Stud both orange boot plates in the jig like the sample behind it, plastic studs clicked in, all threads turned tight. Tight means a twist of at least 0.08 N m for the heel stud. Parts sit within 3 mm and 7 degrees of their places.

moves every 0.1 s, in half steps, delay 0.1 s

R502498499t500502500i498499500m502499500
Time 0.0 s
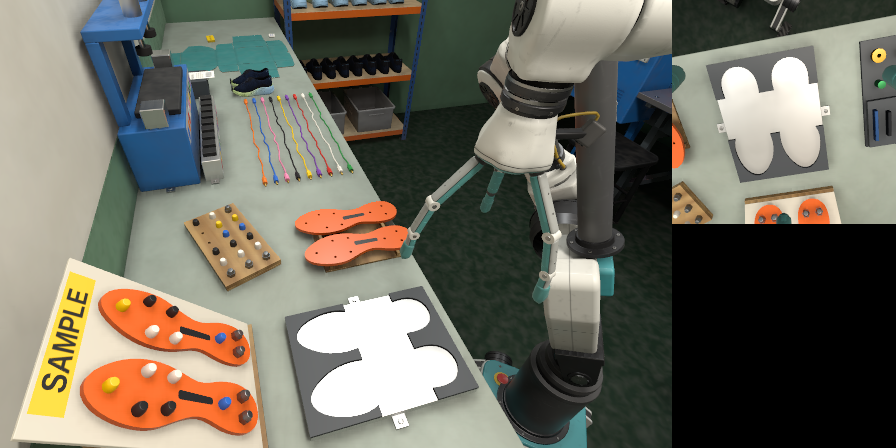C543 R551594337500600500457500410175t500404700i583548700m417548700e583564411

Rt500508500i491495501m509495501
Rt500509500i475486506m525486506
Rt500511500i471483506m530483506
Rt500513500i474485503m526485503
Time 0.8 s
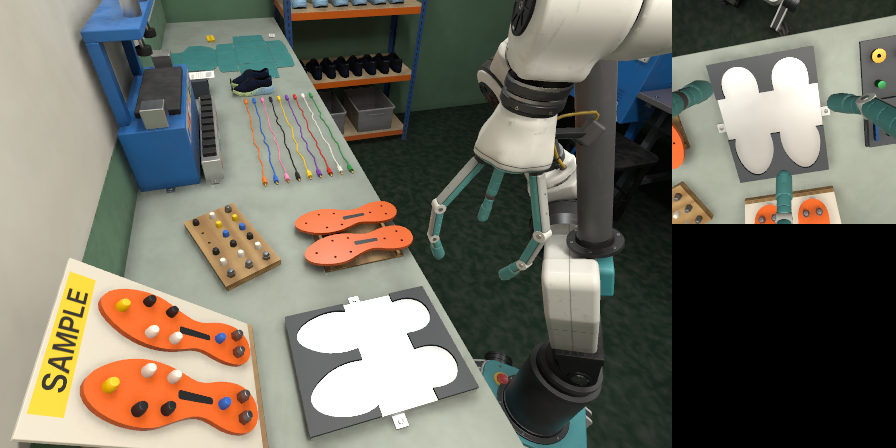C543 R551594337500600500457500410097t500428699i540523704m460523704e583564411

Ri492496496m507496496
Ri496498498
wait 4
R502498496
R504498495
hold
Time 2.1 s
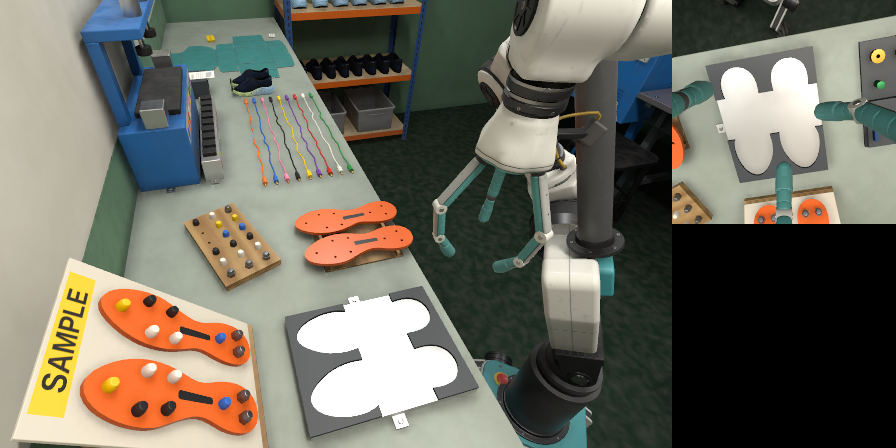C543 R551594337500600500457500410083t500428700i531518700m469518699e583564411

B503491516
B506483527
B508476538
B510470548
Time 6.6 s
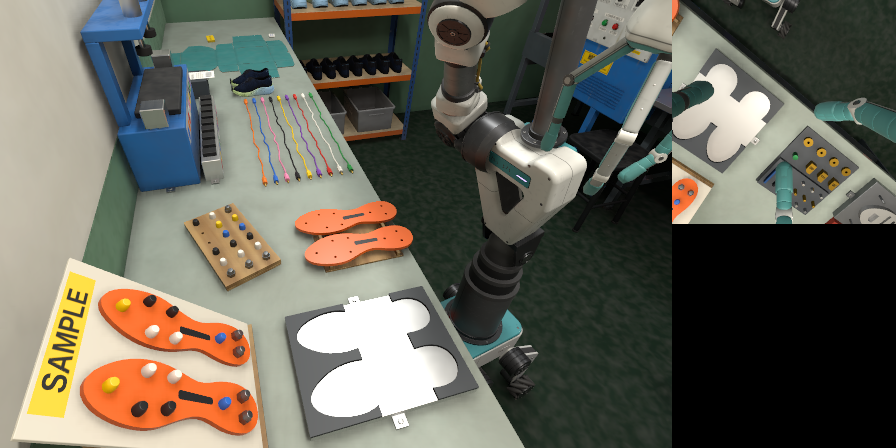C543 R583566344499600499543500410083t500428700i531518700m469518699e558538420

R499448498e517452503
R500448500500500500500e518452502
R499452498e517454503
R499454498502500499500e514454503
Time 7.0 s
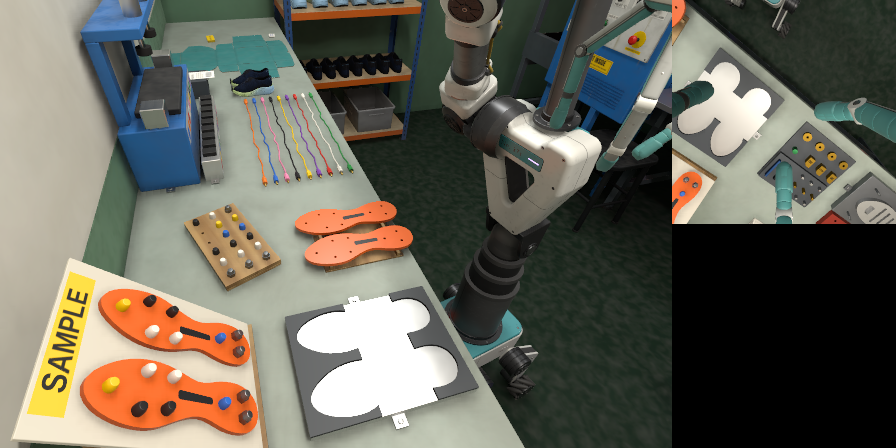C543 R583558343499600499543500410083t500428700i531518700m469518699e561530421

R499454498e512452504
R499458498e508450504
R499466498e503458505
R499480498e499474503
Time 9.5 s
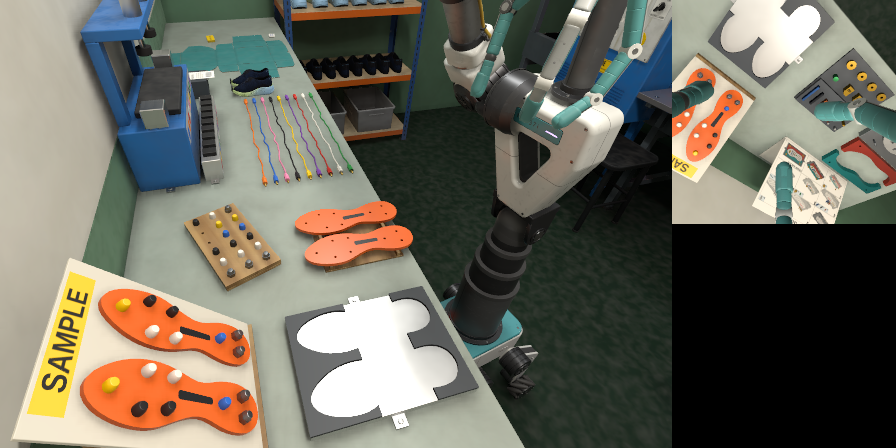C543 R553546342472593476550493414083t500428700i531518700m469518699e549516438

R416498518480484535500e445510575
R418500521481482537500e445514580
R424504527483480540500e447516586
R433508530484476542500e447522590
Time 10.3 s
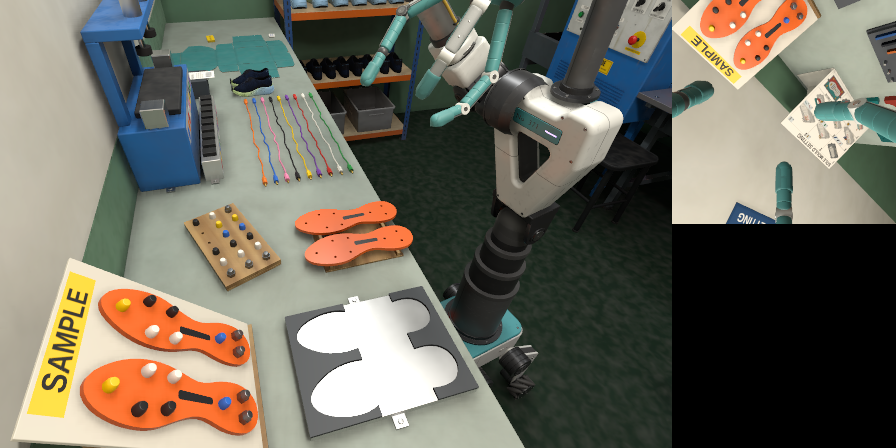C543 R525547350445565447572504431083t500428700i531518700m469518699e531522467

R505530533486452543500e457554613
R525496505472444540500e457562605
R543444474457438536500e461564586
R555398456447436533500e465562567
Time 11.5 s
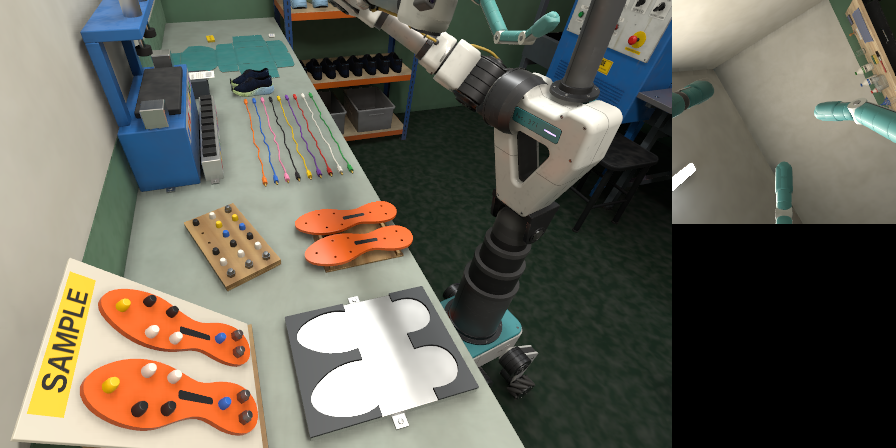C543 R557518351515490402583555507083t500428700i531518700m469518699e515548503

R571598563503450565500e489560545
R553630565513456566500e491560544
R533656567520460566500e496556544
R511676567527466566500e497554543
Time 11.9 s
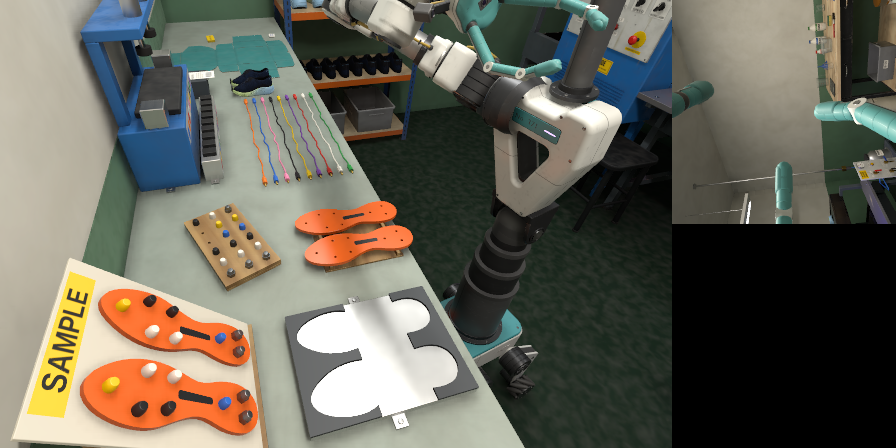C543 R570536363544503410552581528083t500428700i531518700m469518699e513557510

R492690570533468564500e501548538
R472696574539474563500e502546535
R452700580543478560500e506544537
R437696585548484557500e506542534
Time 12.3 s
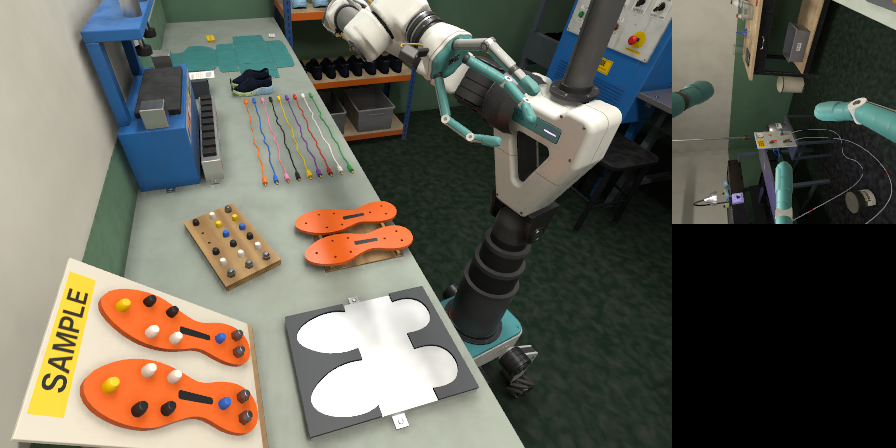C543 R568572377551537422513586550083t500428700i531518700m469518699e513566516

R424688592550488553500e511534534
R416674597552492549500e510532529
R411660600553494547500e510526529
R408644604552496542500e511524527
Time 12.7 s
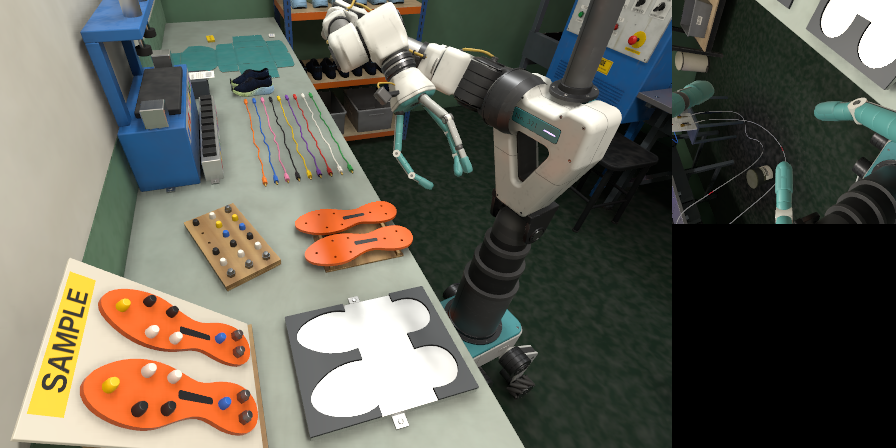C543 R554606394539571441484568571083t500428700i531518700m469518699e514573522

R410628606550500539500e512524526
R412612606549502534500e509524525
R417594603547504531500e509520521
R424578599542504527500e511520519
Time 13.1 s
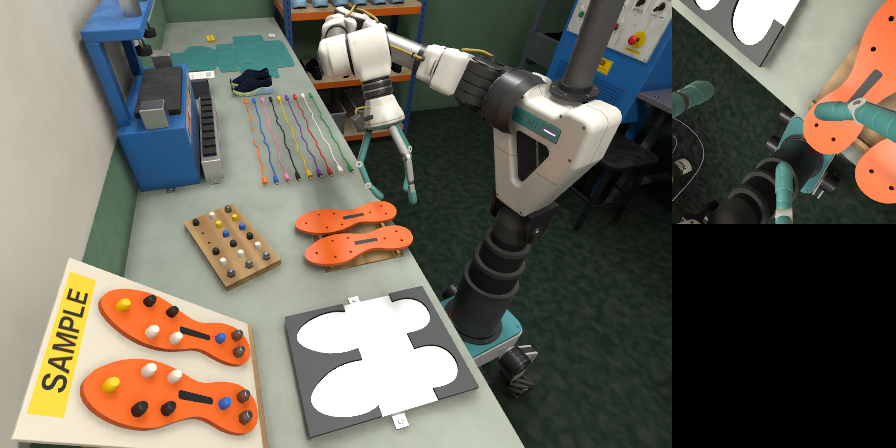C543 R536630414522591465472541587083t500428700i531518700m469518699e516577527

R434564592540504524500e509516518
R441552585536506522500e512514518
R452542575531506518500e509512513
R460530563527506516500e508510512
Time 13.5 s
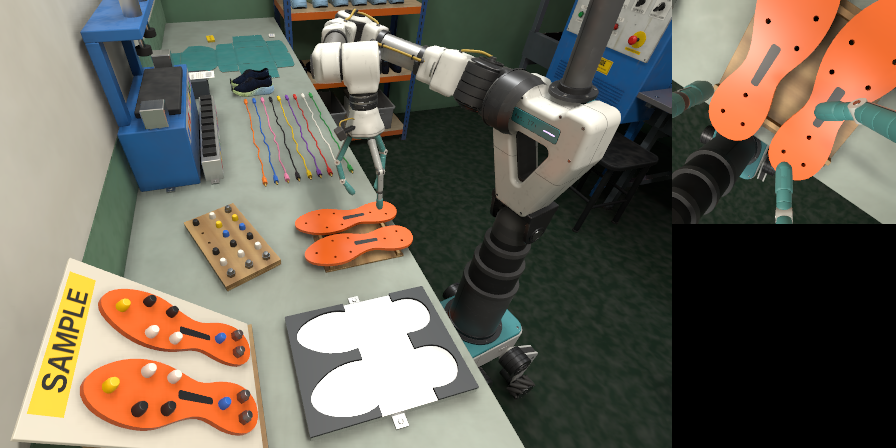C543 R523642432508599486471516594083t500428700i531518700m469518699e518580529

R469524552522504512500e507512514
R476516540517504511500
R487510528512502507500
R493504514
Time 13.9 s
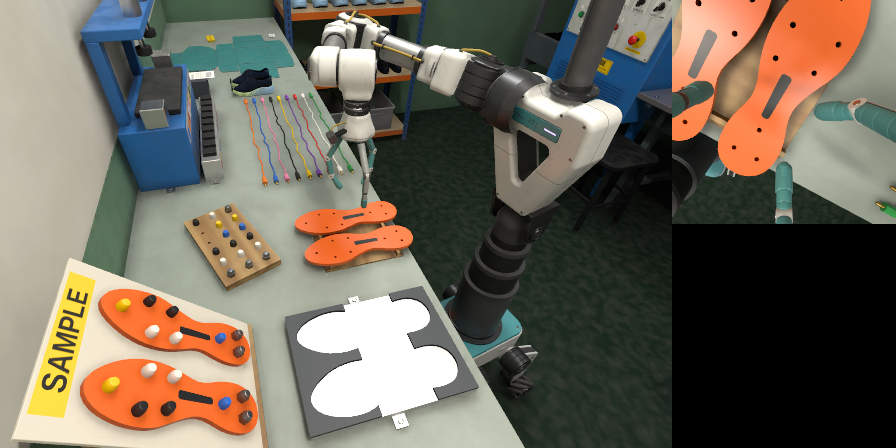C543 R517647442501600498473502596083t500428700i531518700m469518699e519582531

hold
hold
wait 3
R503496498
hold
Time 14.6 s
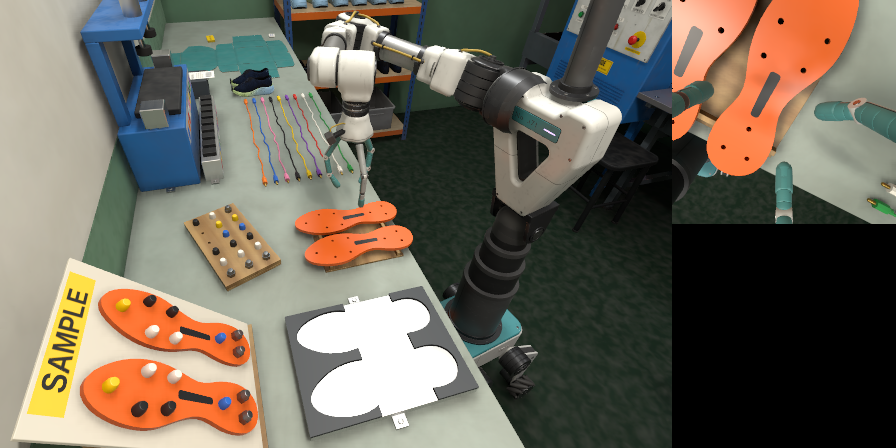C543 R516647443500600500473500596083t500428700i531518700m469518699e519582531

R503496498
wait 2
R507514500
R510532501
R513554501
R513562501500502500500
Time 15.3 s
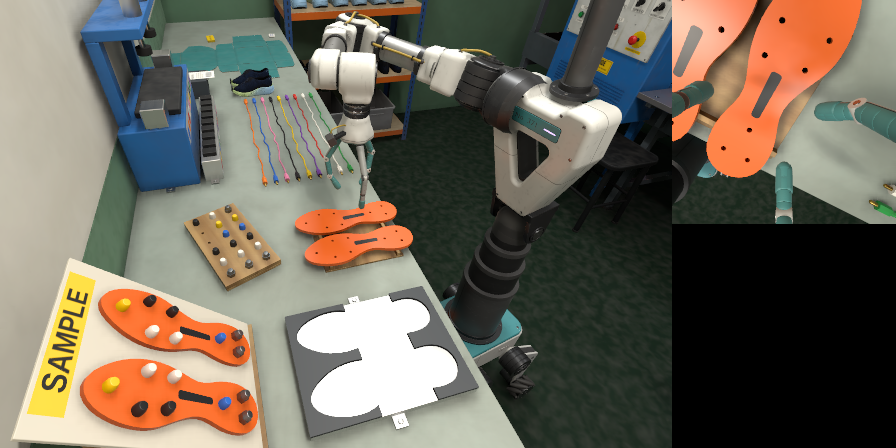C543 R517650443500600500473500596083t500428700i531518700m469518699e519583531

R509564499
R506558501
R504546499
R503536501
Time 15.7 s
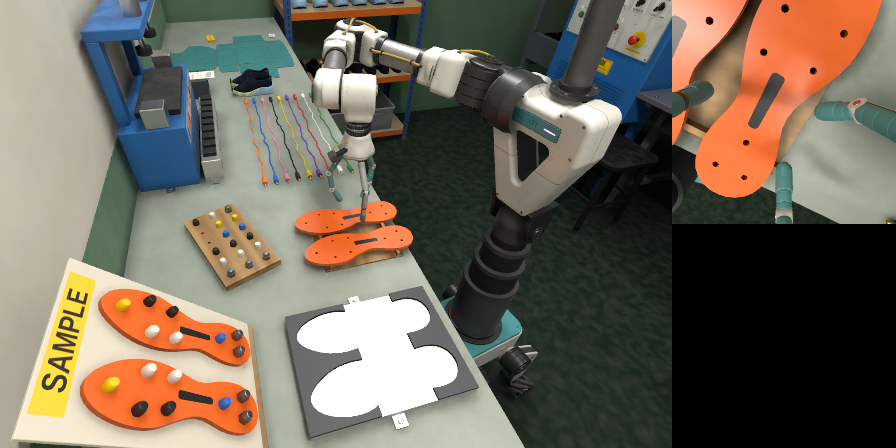C543 R518661443500600500474500597083t500428700i531518700m469518699e518587532

R502528499
R502520499
R502512499
hold
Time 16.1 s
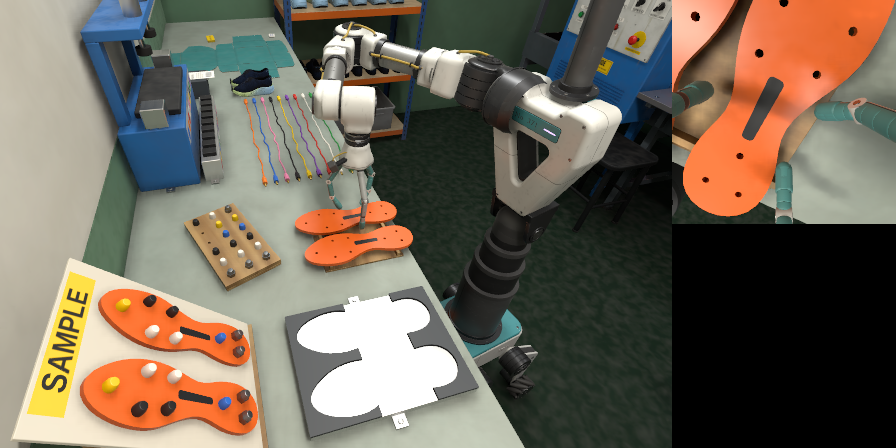C543 R518667443500600500474500597083t500428700i531518700m469518699e518589532

hold
hold
Rt500510501
hold
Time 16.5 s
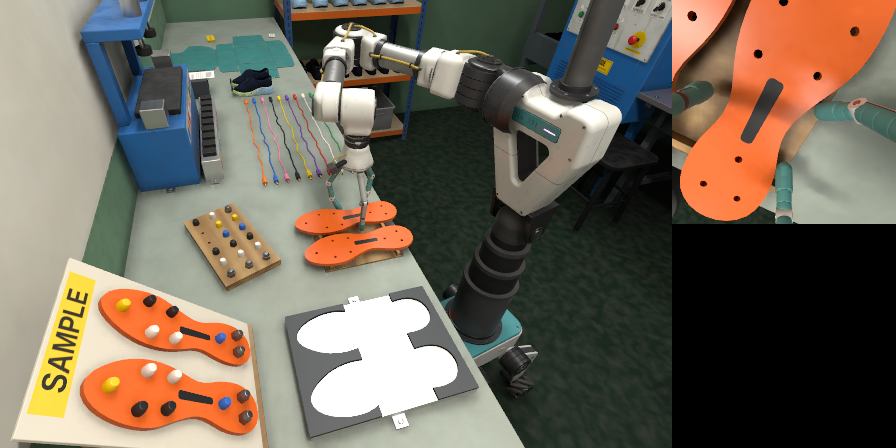C543 R518667443500600500474500597082t500429700i531518700m469518699e518589532

Rt500511501
Rt500511500
Rt500510500
Rt500510500
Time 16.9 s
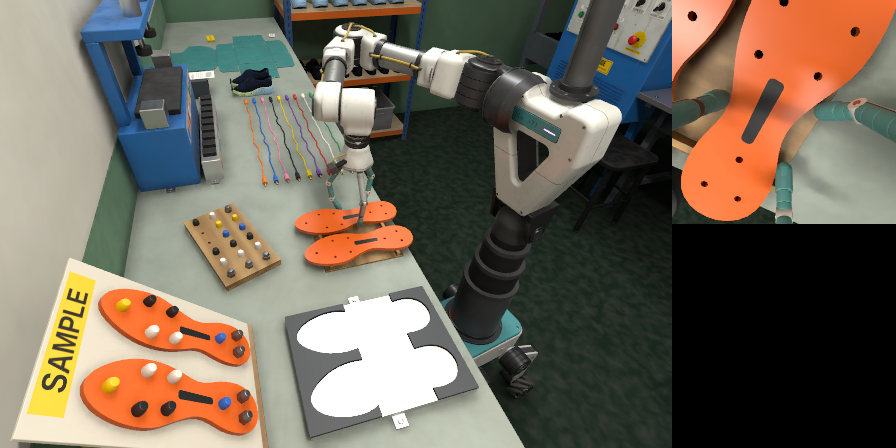C543 R518667443500600500474500597072t500445701i531518700m469518699e518589532

Rt500510500m501499501
Rt500510500i500499500m501497501
Ri501497499m501494500
Rt500508499i501495499m502491499
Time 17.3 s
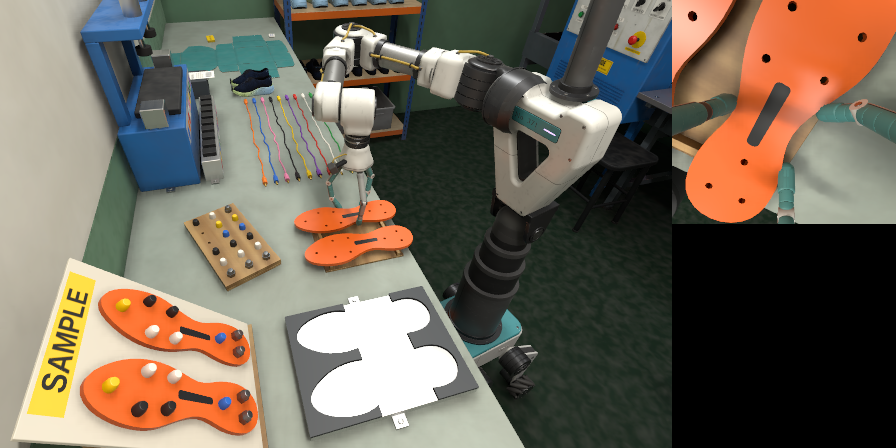C543 R518667443500600500474500597069t500450701i531520700m469520700e518589532

Ri501493499
Ri501492499m502491498
hold
hold
hold
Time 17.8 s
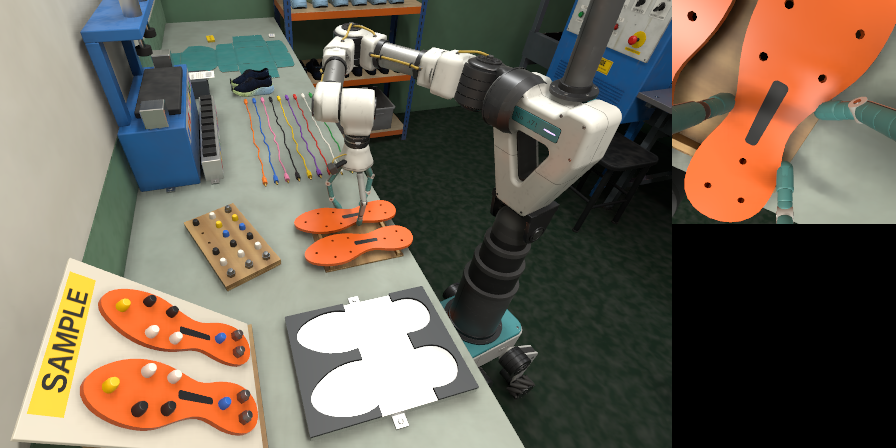C543 R518667443500600500474500597069t500448700i531517699m470518699e518589532

R503496498
R503492498
R503484498
R502468496
R503456491
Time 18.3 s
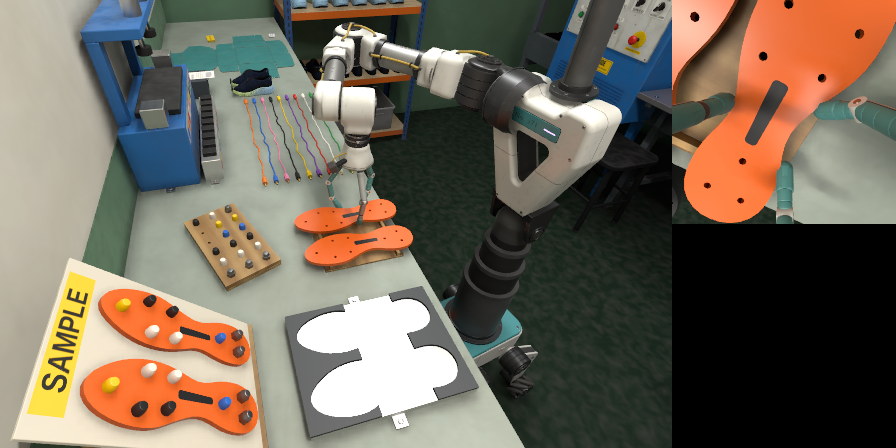C543 R518666443500600500474500597069t500448701i531517699m470518699e518589532

R505452468e483476471
R507454442
R508464408
R511474387
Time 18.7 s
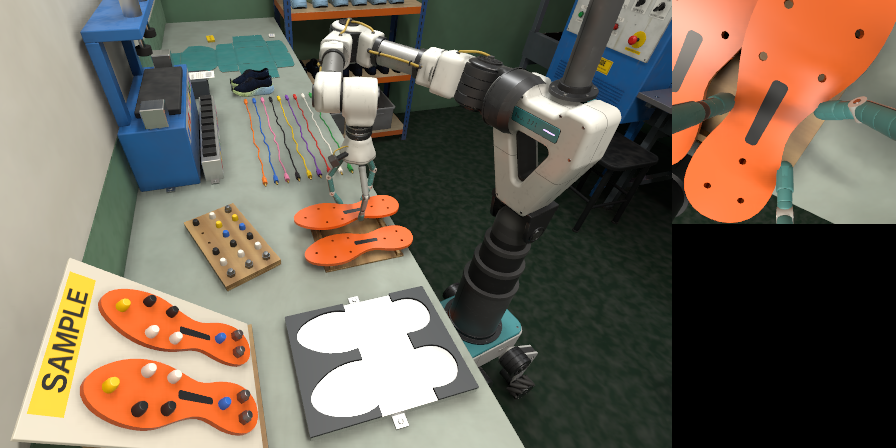C543 R518659437500600500474500597069t500448701i531517699m470518699e515585527

R514486370
R515492360e446484358
R514496356e456486354
R514498356e467488354
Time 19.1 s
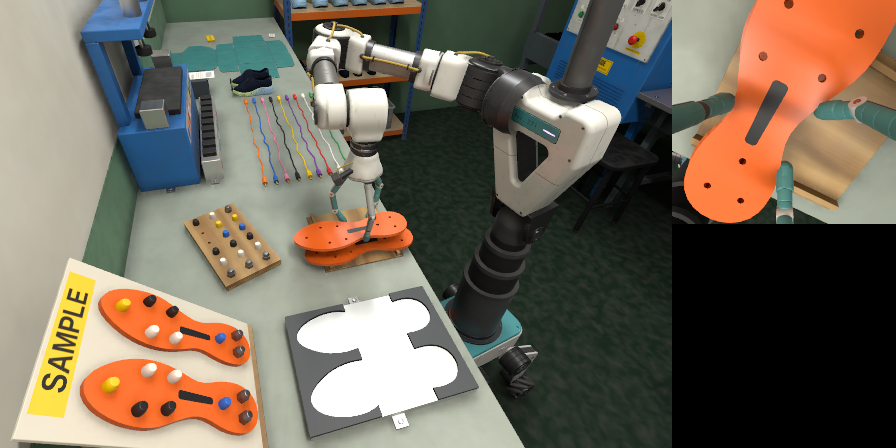C543 R520656415500600500474500597069t500448701i531517699m470518699e504582505

R516498357e478492356
R516498357
R516498357498500501500
R515498360
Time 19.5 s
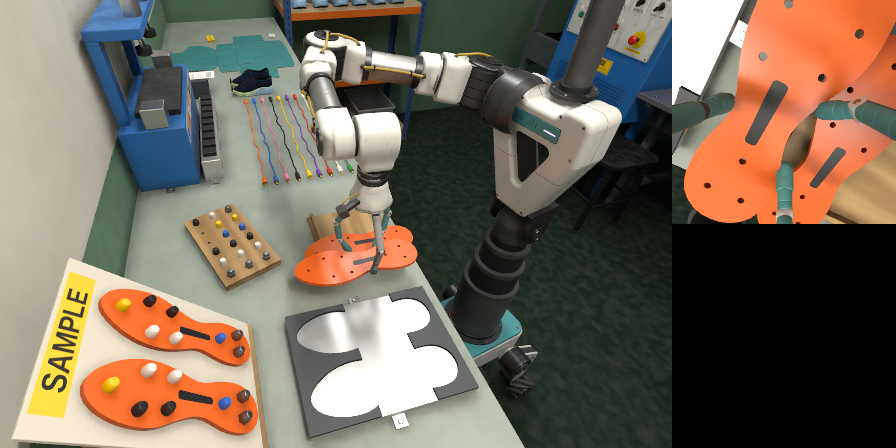C543 R522656390500600501474500597069t500448700i531517699m470518699e500580478

R513502371
R511504387
R511508408
R508512430
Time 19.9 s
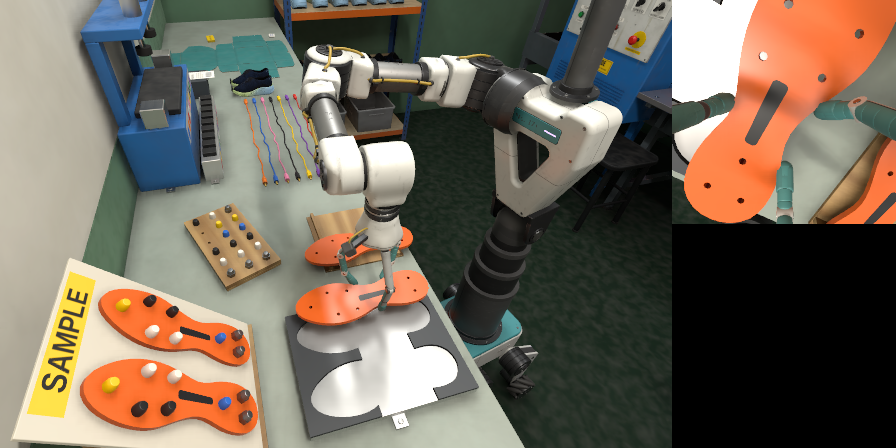C543 R524657368500600501474499597069t500448700i531517699m470518699e501580456

R506518455
R504522478
R503516493
hold
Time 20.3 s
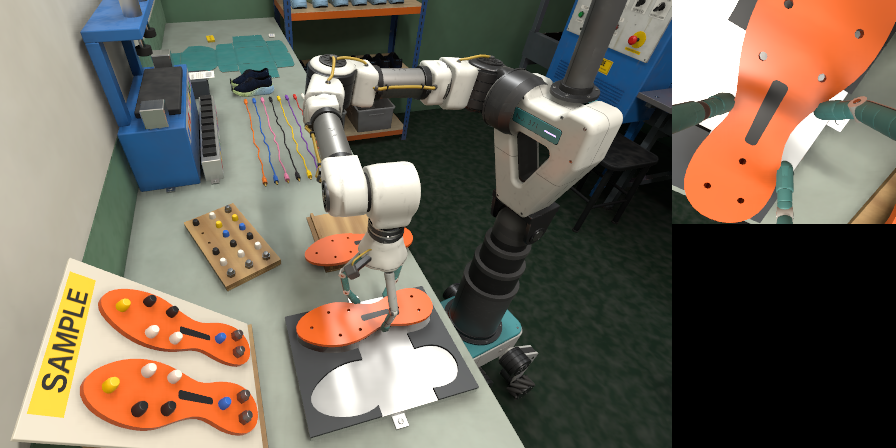C543 R525661361500600500474500597069t500448700i531517699m470518699e503582447

hold
hold
hold
R502498499501500502500
R503500501
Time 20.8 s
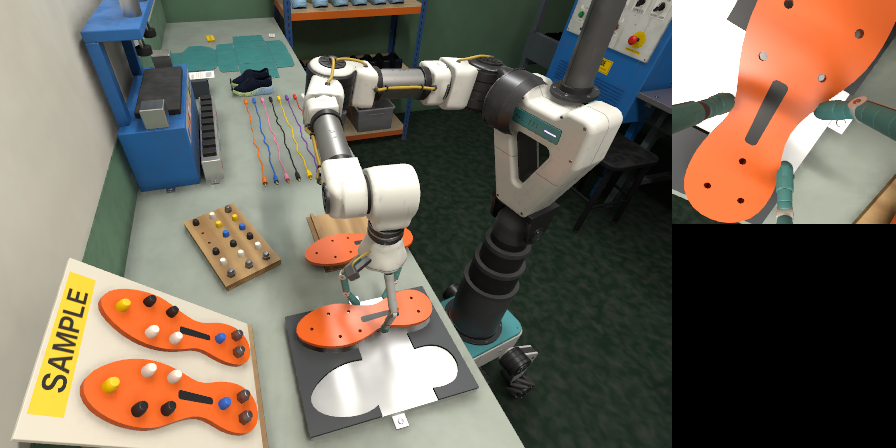C543 R525661361500600500474500597069t500448700i531517699m470518699e503583447

R504504499499502503500
R506508501498502501500
R504510502
R504510502
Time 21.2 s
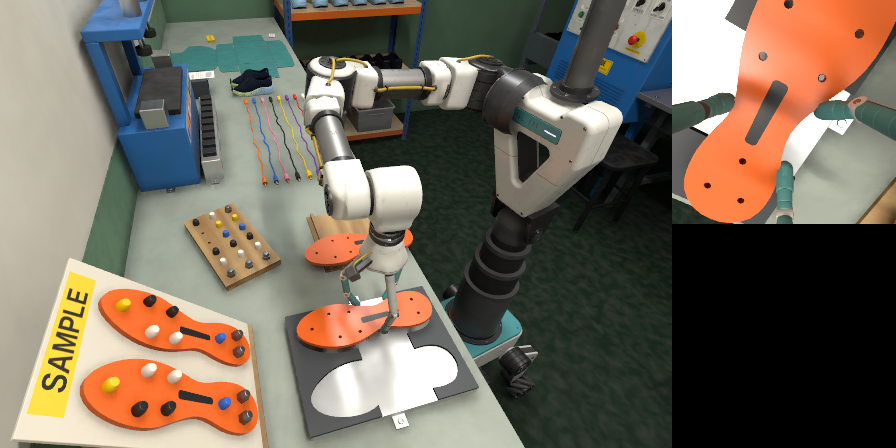C543 R525663361499600500475500597069t500448700i531517699m470518699e503583447

R503510501
R504510499
R503510498
R503510498
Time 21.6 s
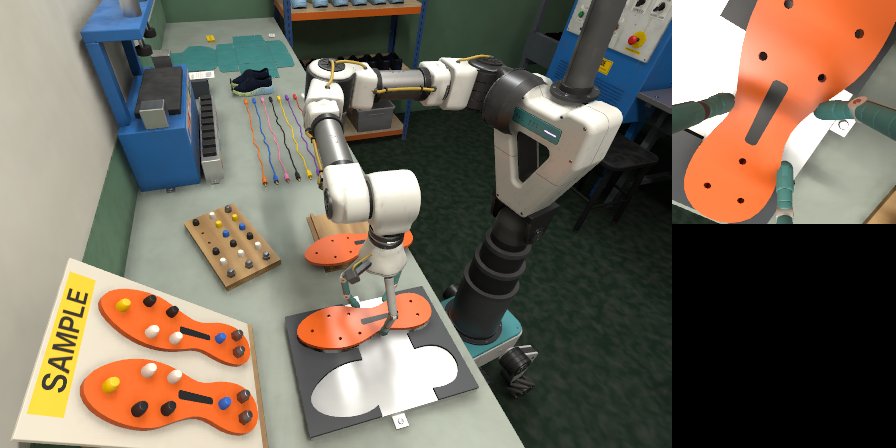C543 R525665361499600500475500597069t500448700i531517699m470518699e503584447

R503510498
R503510501
R503510501
hold
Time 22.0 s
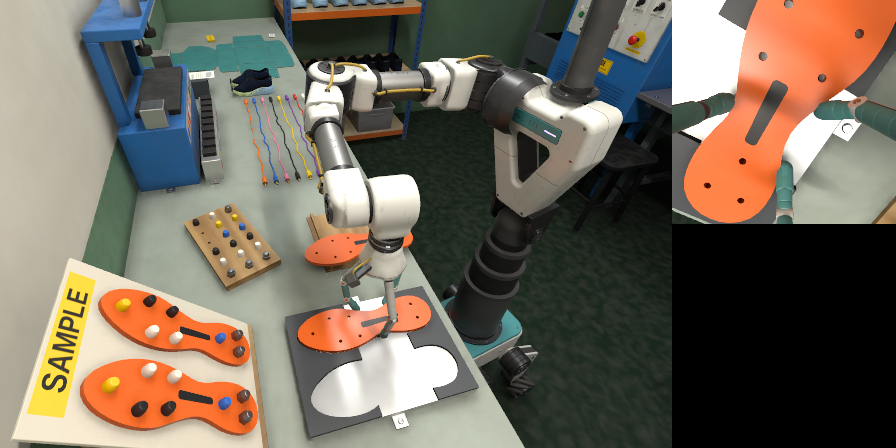C543 R525667361500600500475500597069t500448700i531517699m470518699e503586447

R502502499
hold
Ri499502501m498499501
Ri498502501m497499501
Ri497501501m497498501
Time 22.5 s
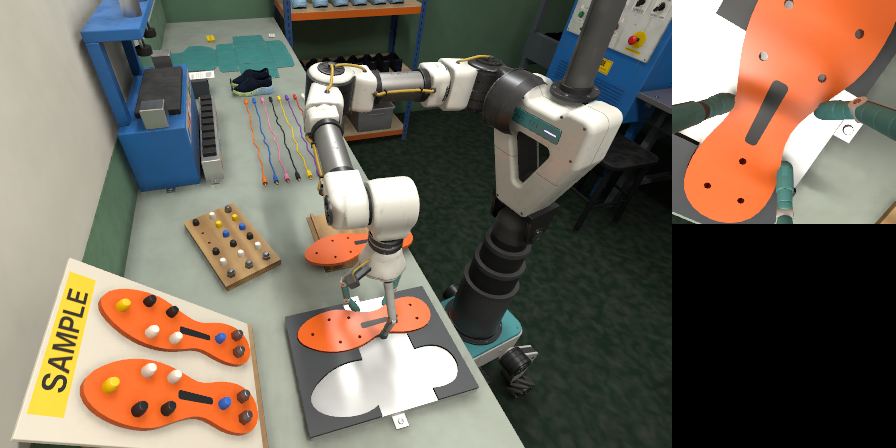C543 R525668361500600499475500597069t500449700i531518699m470519699e502586447

R503500501t500490500i498498501
Ri499496501
Rt500490500i501495500m498497501
Rt500489499i503495499
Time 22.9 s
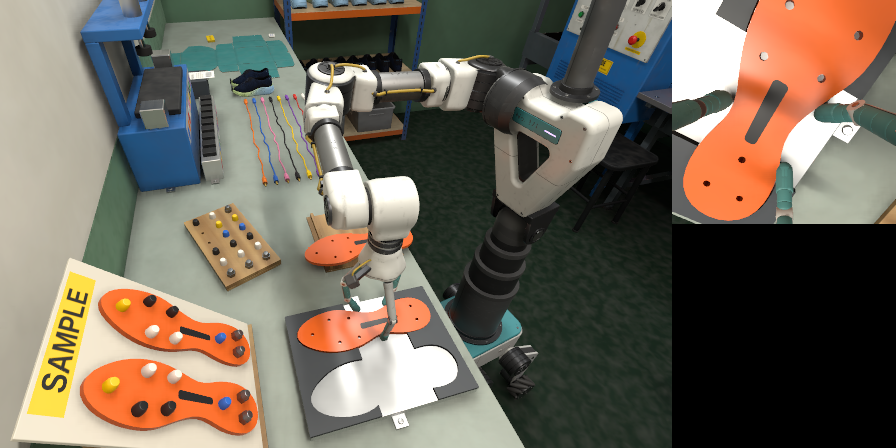C543 R525668361499600500475500597073t500442700i529518700m468518700e502586447

Rt500489499i505497498
Ri504500498
Rt500495500i503502499m497498501
Ri501504500
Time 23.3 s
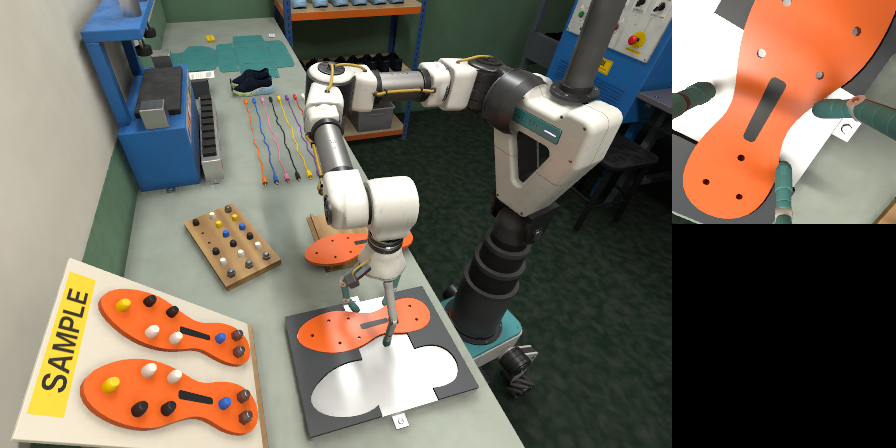C543 R525668361500600500475500597082t500429700i532516699m469518700e502586447

Ri499505501
Ri498502501
Ri498499501
Ri499498500
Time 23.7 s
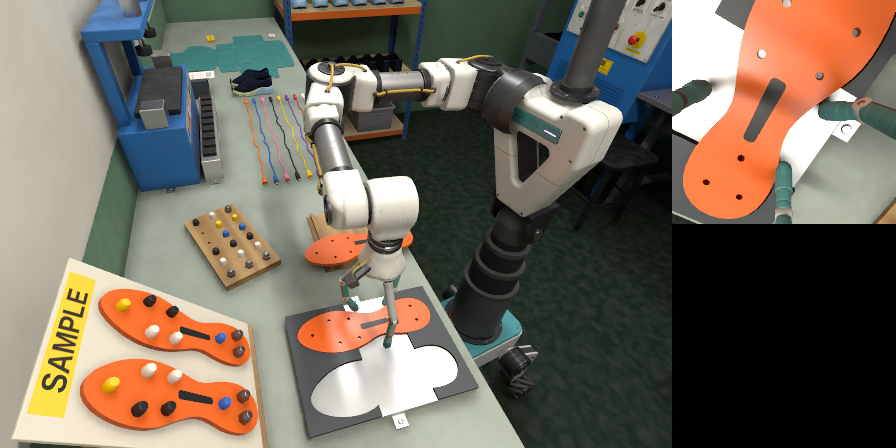C543 R525667361500600500475500597085t500426700i532520699m469518700e503586447

Ri499498500
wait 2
R503498501
R502488503
R502470503
R503456508e498474516
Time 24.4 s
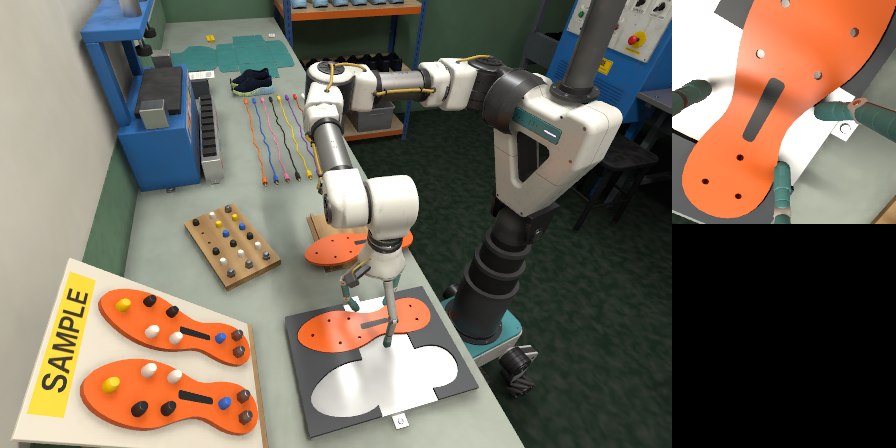C543 R525667362500600500475500597085t500426700i531518699m467517701e502586447

R503454519
R503462548t500501500
R503468587
R502476619t500502500
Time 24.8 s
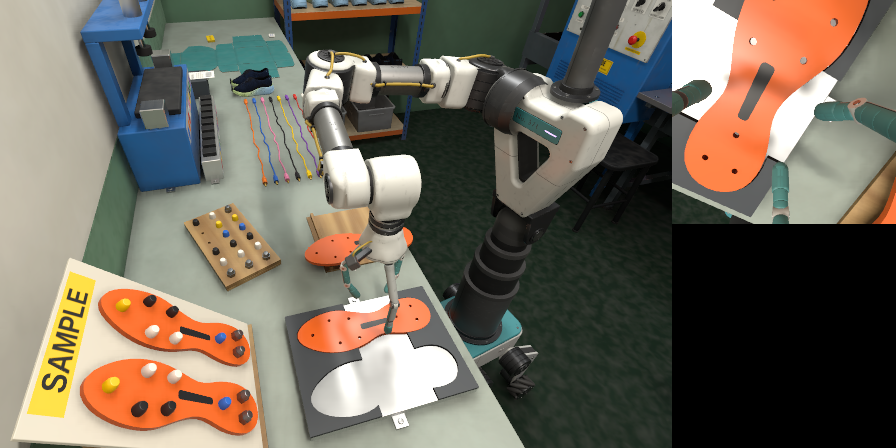C543 R525660367499600499475500597085t500427700i531518699m466516701e502581451

R504484639
R504492646
R505496648502498499500e503502649
R505498641e513502645
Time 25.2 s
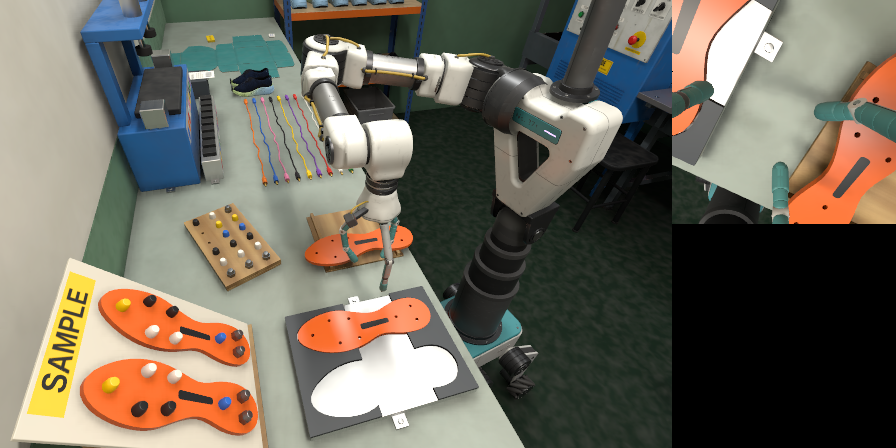C543 R525657390499600499475501597084t500428700i531518699m466516701e499580473

R504500629e521504635
R504502610
R504504589
R503506563
